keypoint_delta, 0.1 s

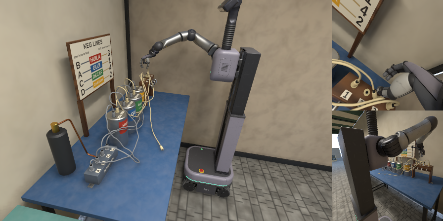R -155 413 1474, -7 99 -9, -94 -4 33, 26, tips 13 20 104, 20 58 105, 6 58 105, -8 34 56. Base. Camera 726, 3 48 88, 100 -5 0

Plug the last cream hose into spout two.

R491506512496496481507500484t500500500r500500499
